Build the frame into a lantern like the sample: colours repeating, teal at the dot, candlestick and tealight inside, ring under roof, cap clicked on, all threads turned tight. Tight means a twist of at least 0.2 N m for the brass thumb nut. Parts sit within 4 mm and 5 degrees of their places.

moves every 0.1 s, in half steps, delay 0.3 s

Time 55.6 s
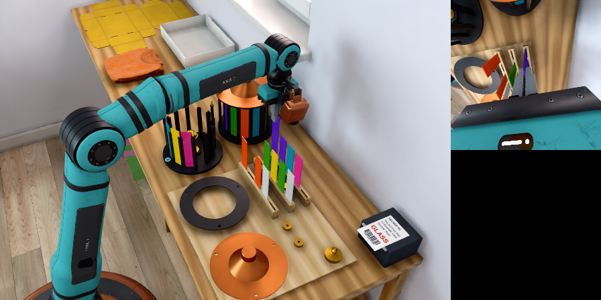C543 R532714517500600500585500552002

R395404495500414500500
R381420494500414500500
R371432495500414500500
R367442495500414500500
R362448495502414501500
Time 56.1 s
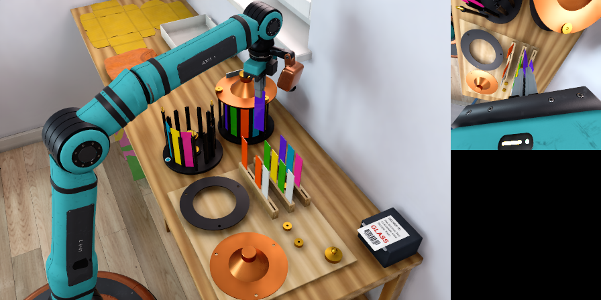C543 R515693516500600500544500590002

R362454495502414501500
R363464493502416501500
R371486493500424500500
R387508493499436502500
R418526494499456502500
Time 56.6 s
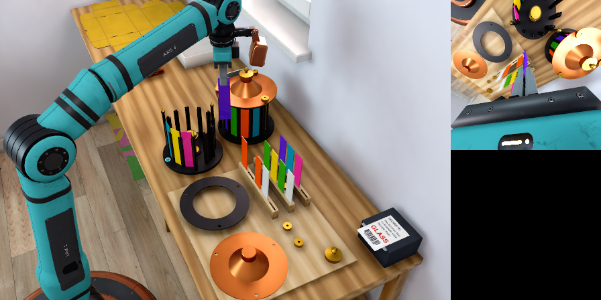C543 R488683516501600500486500599002

R451534497
R478526499502490501500
R492514498502496501500
hold
hold
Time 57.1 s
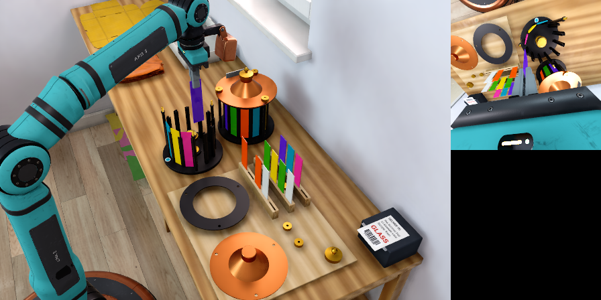C543 R473687515500600500457500590002

hold
R499522497
R498544496
R498560496
R498560496
R499550497
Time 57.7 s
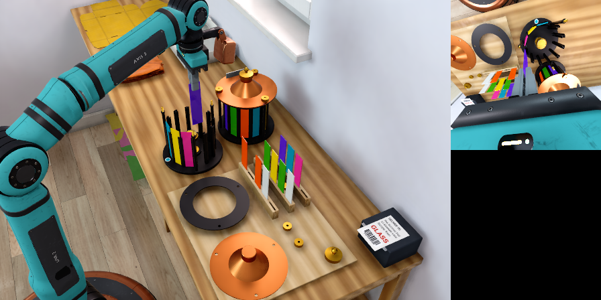C543 R473689515500600500456500590002

R499540497
R499544497
R499554497
R499576497
R498592499
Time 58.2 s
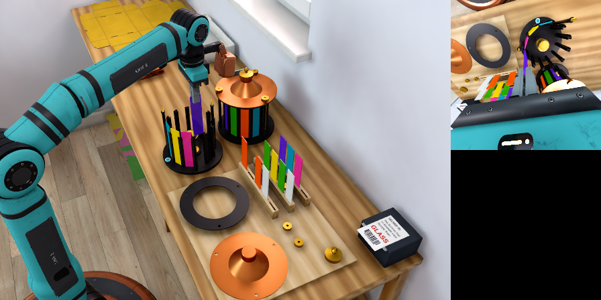C543 R473700515500600500456500590002

R498604499
R498606499
R499598497
R499584497
R499560497
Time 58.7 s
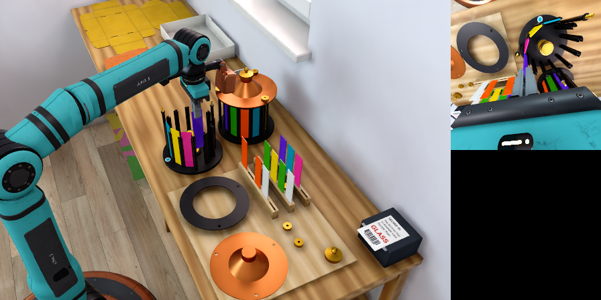C543 R473717515500600500456500590002

R498540496
R498522499
hold
R498502499
hold
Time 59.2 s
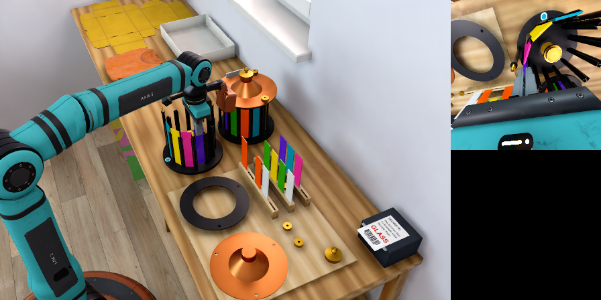C543 R473732515500600500456500590002

hold
R499498497500500500522
hold
hold
hold
R498482499
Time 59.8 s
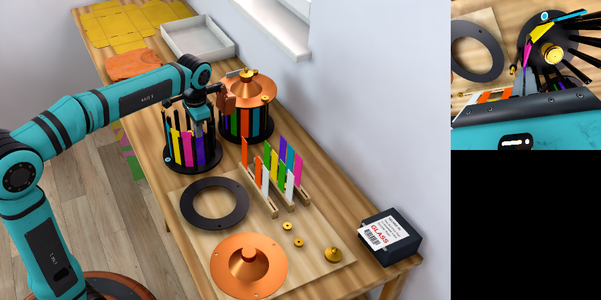C543 R472732515500600500456500590016

R499454497
R517434494500488500500
R546428485500466500500
R575442478500442500500
R593462475500424500500
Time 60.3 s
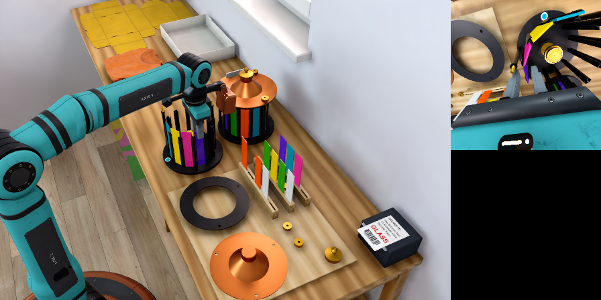C543 R473729515500600500456500590024

R602478471500414500500
R603490469500408500500
R606498468500406500500
R606502468501406498500
R606506468501406498500
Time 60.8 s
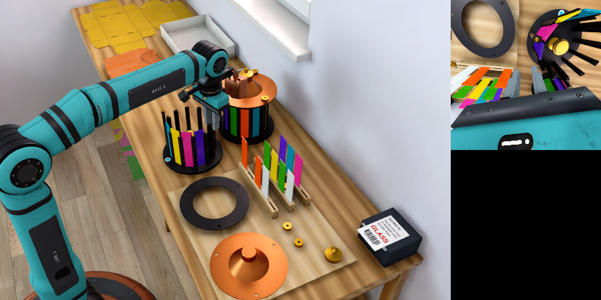C543 R488720511500600500422500563024

R606506468501406498500
R605512470499406497500
R605518470498406499500
R591532474498420499500
R572548479500442500500
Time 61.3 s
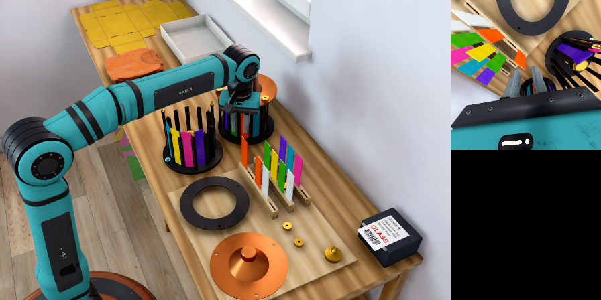C543 R509721505500600501400500503024

R547556486500464500500
R524556491
R509544496
R501526498
hold
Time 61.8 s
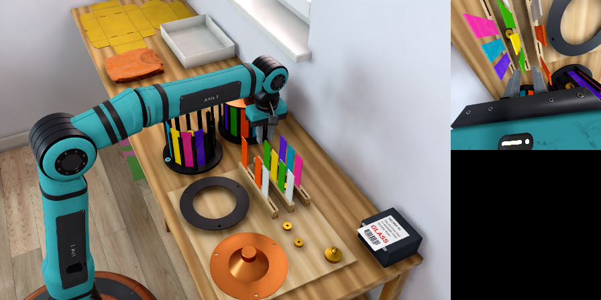C543 R525729501499600500409500459024

hold
hold
hold
R498498499500500500476
hold
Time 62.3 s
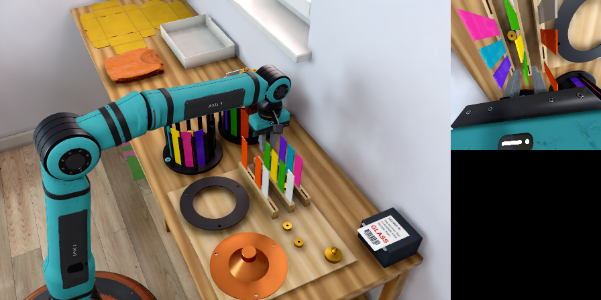C543 R526734501500600500409500458024

hold
hold
R498492499
R498474499
R498448499
R496418500501502498500
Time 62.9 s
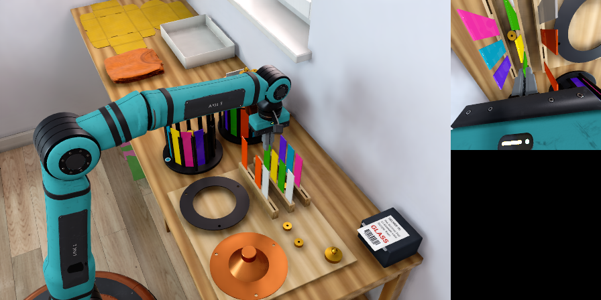C543 R526734501500600500409500458002

R495392501501508498500
R483368506500528500500
R468354512500550500500
R442354524500566500500
R418364534500574500500
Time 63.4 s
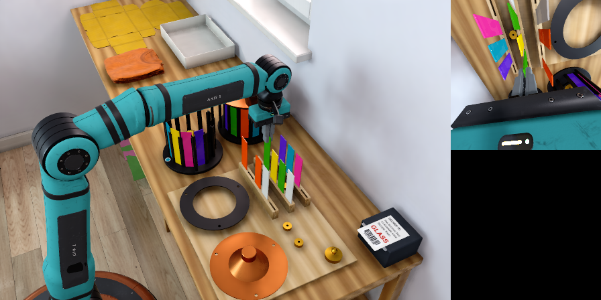C543 R525721501500600500408500460002

R392388547500576500500
R374410555500576500500
R361430561500576500500
R357442563500576500500
R364458560502570501500
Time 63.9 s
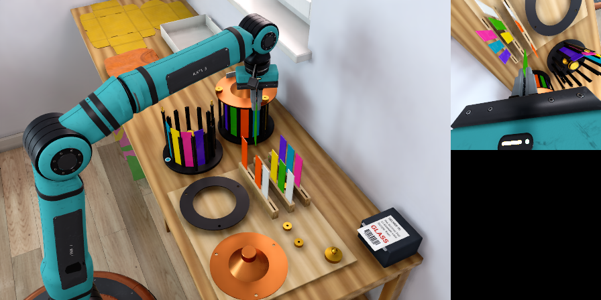C543 R512695507500600500400500505002

R377472554502560501500
R406494539502542501500
R438510524
R465516512
hold
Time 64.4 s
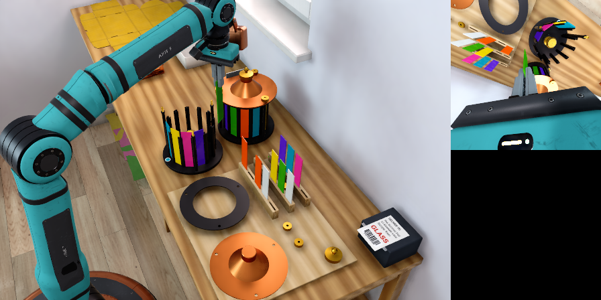C543 R486686519501600500413501550002

hold
hold
R499498497
hold
hold
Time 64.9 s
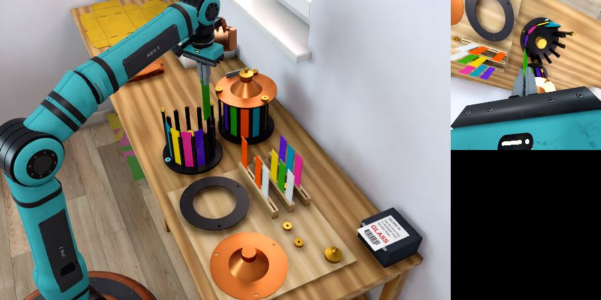C543 R480688522500600500417500556002

hold
R499498497
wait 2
R499520497
R500544496
R500558496
R499560497
R499548497500502500500
R499540497
R499544497
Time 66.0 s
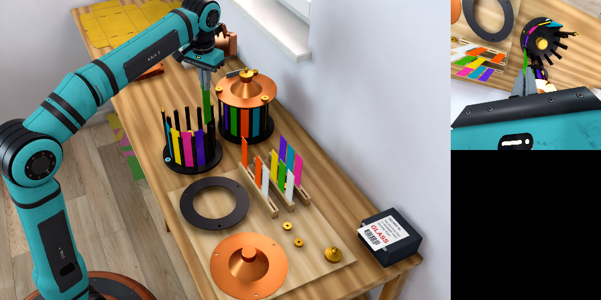C543 R480695521500600500417500556002

R499556497
R499576497
R498594499
R498604499
R498606499
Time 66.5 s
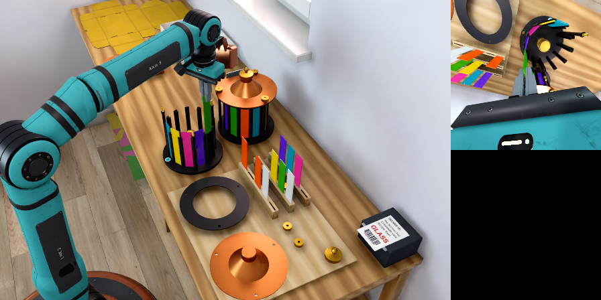C543 R480705521500600500417500556002

R498596496
R498582496
R498560496
R499540497
R499522497
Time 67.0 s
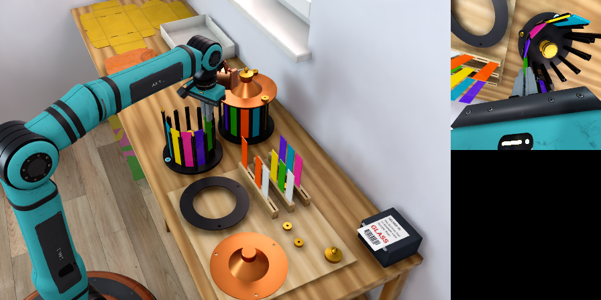C543 R480725521500600500417500556002

hold
hold
hold
hold
R498498499500500500522
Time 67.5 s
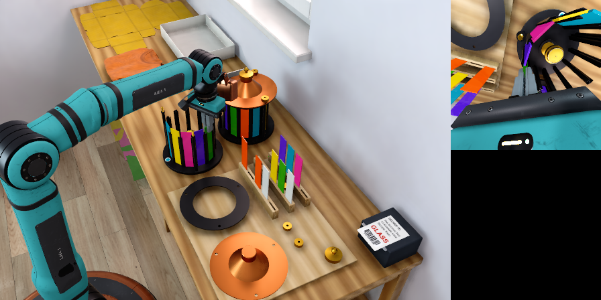C543 R480732521500600500417500556002

hold
hold
hold
R499482497
R499456497
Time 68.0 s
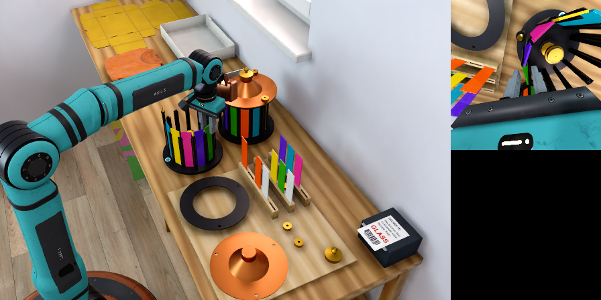C543 R480733521500600500417500556024

R512434491500486500500
R533426479500466500500
R554438466500442500500
R572460456500424500500
R582482450500414500500
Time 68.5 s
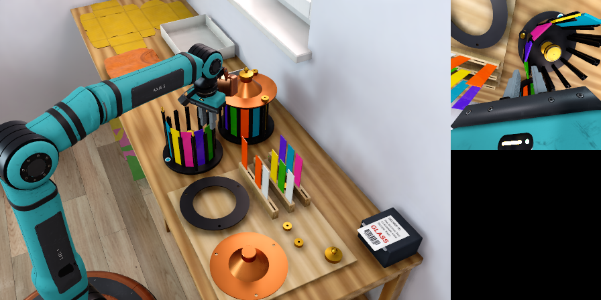C543 R482725520500600500414500551024

R588496447500410500500
R588508447500410500500
R587518449500410500500
R574534455500420500500
R557550466498440499500
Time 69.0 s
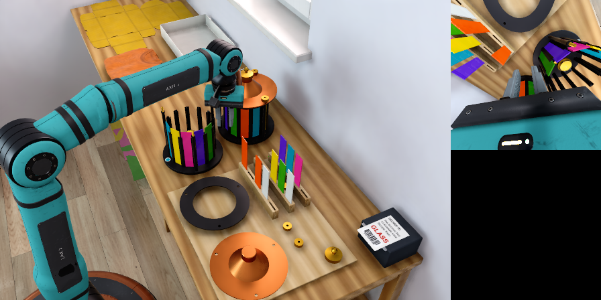C543 R497721511500600500400500497024

R534558478498462499500
R516558488
R506544494
R499526497
R498510499
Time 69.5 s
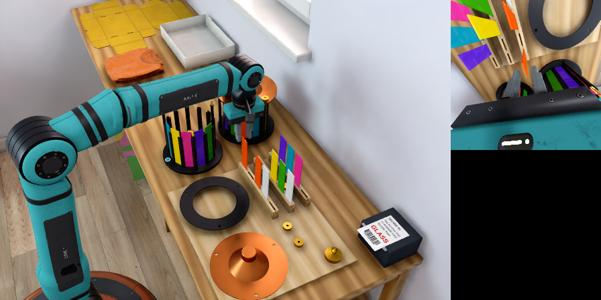C543 R508730505500600500409500459024

R498502499
hold
hold
R498498499501500498476
hold
hold
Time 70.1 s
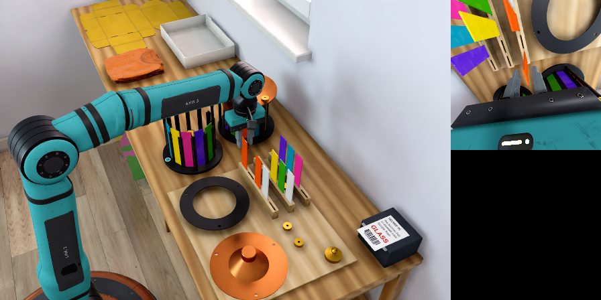C543 R509734505500600500409500458024

hold
R498494499
R498474499
R498450499
R498418499500502500500
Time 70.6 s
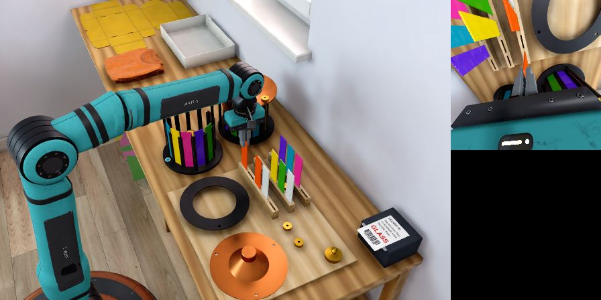C543 R509734505500600500409500458002

R496394502500506500500
R487372511500518500500
R474358522500530500500
R453358542500540500500
R435366562500544500500
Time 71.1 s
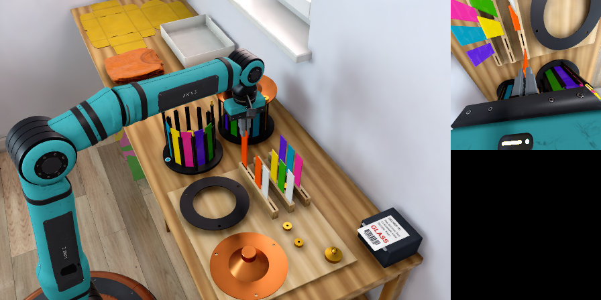C543 R508718506500600500408500461002

R418382578502546501500
R408398588502546501500
R406418587502542501500
R412438581499536502500
R432470562499526502500
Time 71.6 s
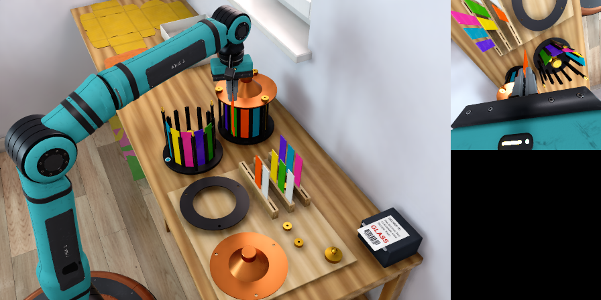C543 R496693517501600500401501489002

R454496540
R476508521502508501500
R489506507
hold
hold
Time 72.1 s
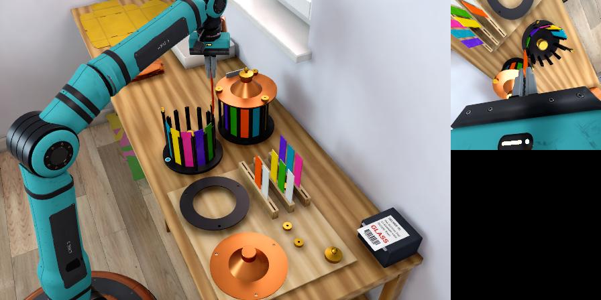C543 R484687530500600499400500506002

hold
R499522497
R499544497
R499560497
R499560497
R499550497
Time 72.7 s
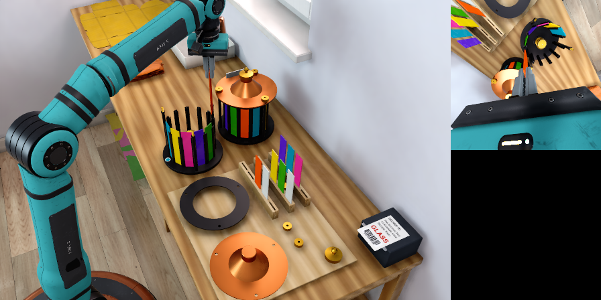C543 R483689530500600500400500507002

R499540497
R499542497
R498556499
R498576499
R498594499
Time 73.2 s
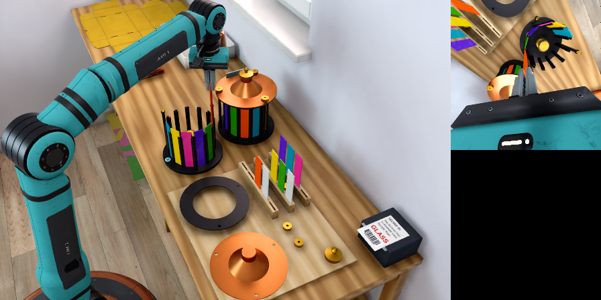C543 R483700530500600500400500507002

R499604497
R499606497
R499596497
R499582497
R499560497
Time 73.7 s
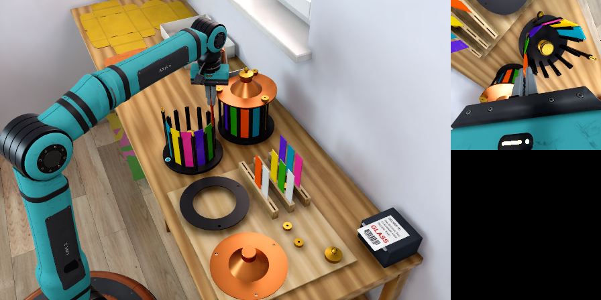C543 R483717530500600500400500507002

R499540497
R499522497
hold
hold
hold
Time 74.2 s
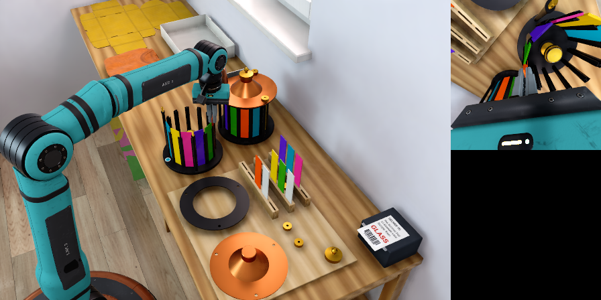C543 R483731530500600500400500507002

hold
R498498499500500500522
hold
hold
hold
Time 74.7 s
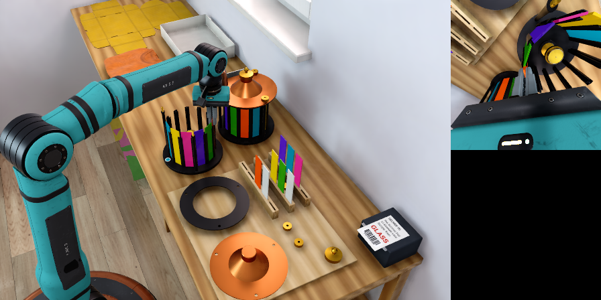C543 R483732530500600500400500507012

R499492497
R499468497
R507442492500498500500
R540428475500492500500
R581430452500482500500
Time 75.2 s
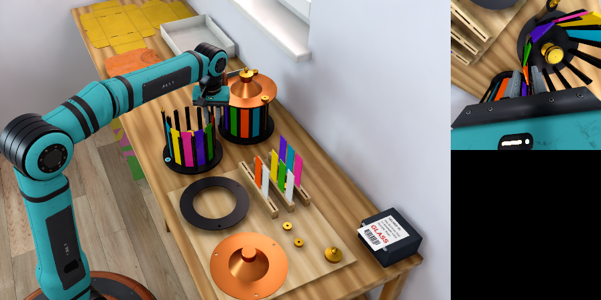C543 R483731530500600500400500507024

R618450432500474500500
R638472420500466500500
R647488413500464500500
R650496411501462498500
R651504409499462497500
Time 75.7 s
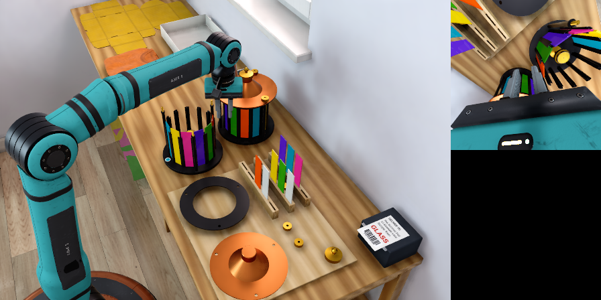C543 R499720522499600500400499495024

R649508410499460497500
R645518412498462499500
R635528418498464499500
R606542436498474499500
R572554456
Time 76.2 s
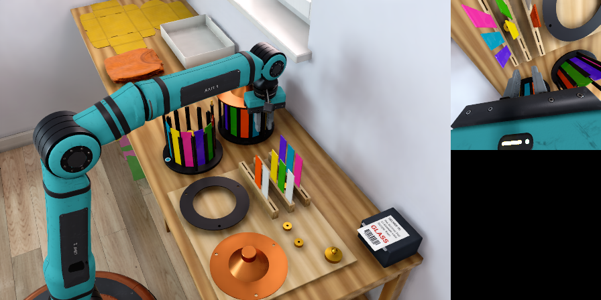C543 R528721504500600501405500469024

R537556475
R515552490
R505534496
R500518500
hold
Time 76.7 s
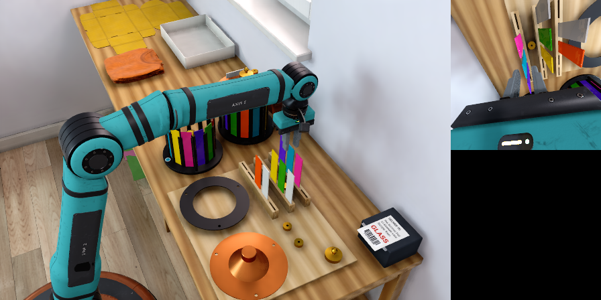C543 R543731496500600500409500458024

hold
R498498499
hold
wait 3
R497496501
hold
